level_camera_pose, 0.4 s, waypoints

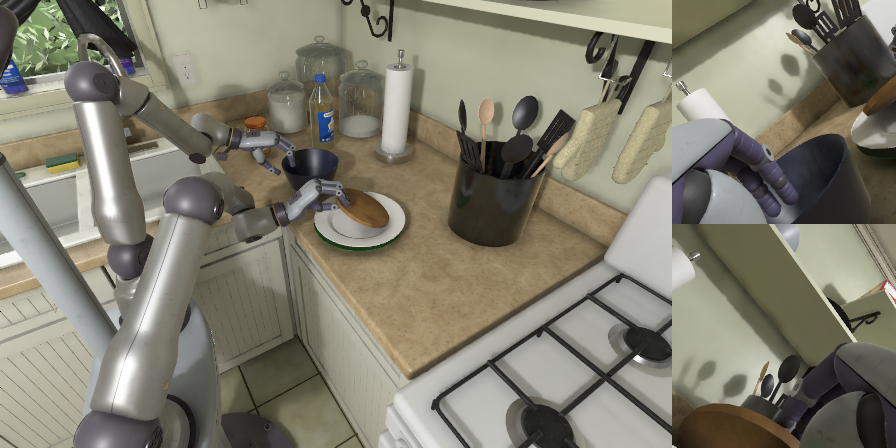R 3 563 803, 89 41 20, 38 -91 19, 5, tips 17 40 136, 23 63 138, 6 61 137, -12 59 133. L -172 563 994, 48 87 9, -86 49 -17, 35, tips 17 -26 136, 25 -77 138, 6 -77 138, -14 -78 134. Camera 656, -1 62 78, 100 2 0
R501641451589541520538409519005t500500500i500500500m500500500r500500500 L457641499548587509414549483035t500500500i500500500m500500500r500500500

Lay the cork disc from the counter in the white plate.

R499646450587545519541411521000t500514496i499491496m500497498r500497499 L459646499548587510414549483036t500501500
